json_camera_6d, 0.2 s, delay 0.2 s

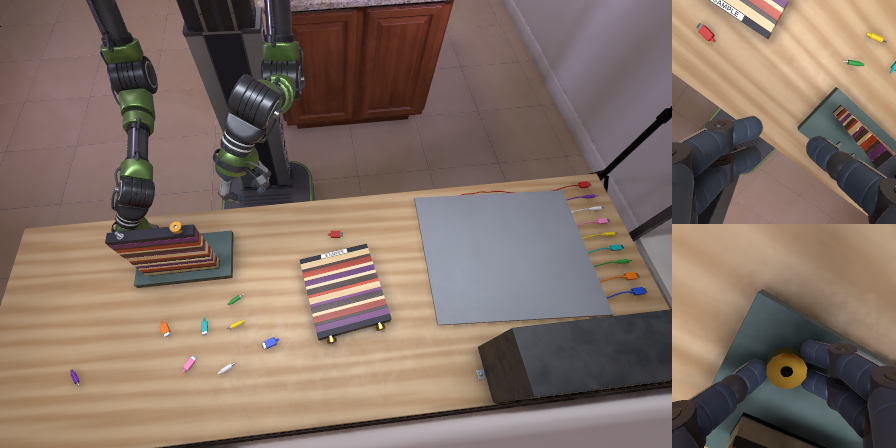R -560 68 1125, 1 48 88, 75 -58 31, 23, tips 0 -20 146, 12 20 147, -12 19 147. L -199 -74 851, 0 47 88, -75 58 -31, 31, tips 0 25 145, 12 -24 147, -12 -23 146. Base. Camera 1923, 0 -47 -88
{"right": {"position": [-0.560, 0.068, 1.125], "rotation": [-0.661, -0.658, 0.361, 0.751, -0.583, 0.310], "gripper": 0.023, "thumb": [0.000, -0.020, 0.146], "index": [0.012, 0.020, 0.147], "middle": [-0.012, 0.019, 0.147]}, "left": {"position": [-0.199, -0.074, 0.851], "rotation": [0.662, 0.659, -0.357, -0.750, 0.584, -0.311], "gripper": 0.031, "thumb": [0.000, 0.025, 0.145], "index": [0.012, -0.024, 0.147], "middle": [-0.012, -0.023, 0.146]}, "base": [0.000, 0.000, 0.000]}

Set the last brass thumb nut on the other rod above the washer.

{"right": {"position": [-0.560, 0.058, 1.112], "rotation": [-0.671, -0.651, 0.356, 0.742, -0.592, 0.314], "gripper": 0.003, "thumb": [0.000, -0.001, 0.136], "index": [0.012, 0.004, 0.141], "middle": [-0.012, 0.003, 0.141]}, "left": {"position": [-0.199, -0.073, 0.851], "rotation": [0.662, 0.659, -0.357, -0.750, 0.584, -0.311], "gripper": 0.031, "thumb": [0.000, 0.025, 0.146], "index": [0.012, -0.024, 0.147], "middle": [-0.012, -0.024, 0.147]}, "base": [0.000, 0.000, 0.000]}
